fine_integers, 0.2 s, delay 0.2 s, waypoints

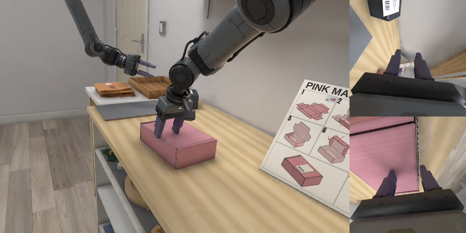R 246 -23 82, -4 34 -94, -99 -14 -1, 57. L 375 421 184, 77 -59 -24, 22 -10 97, 34. Base. Camera -92 -693 402, 45 83 -34, 89 -46 6
24616,-2272,8190,-21762,18915,3744,5698,37475,42134,18387,16394,8618,6042,3400,0,0,0

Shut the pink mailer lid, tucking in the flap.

24561,-2235,8101,-21782,18979,3890,5696,43573,47432,18887,16374,8629,6086,3400,6,-21,-4
